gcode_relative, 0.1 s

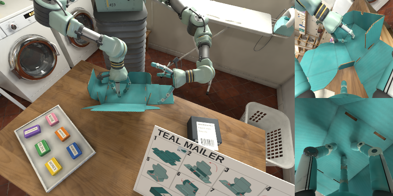R 562 -50 841, 24 -4 -97, -96 16 -25, 37, tips 0 -27 147, 23 13 147, -22 13 146. L 584 125 925, -16 -95 -26, -83 27 -48, 142, tips 0 109 127, 93 -54 130, -93 -54 130. Base. Camera 1059 -15 1466, -57 13 -81, 16 99 5

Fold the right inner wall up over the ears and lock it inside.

T1 G91 G1 X0.0 Y0.0 Z0.0 A0.0 B0.0 C0.0 S45.5
T2 G91 G1 X-1.6 Y-9.5 Z-8.5
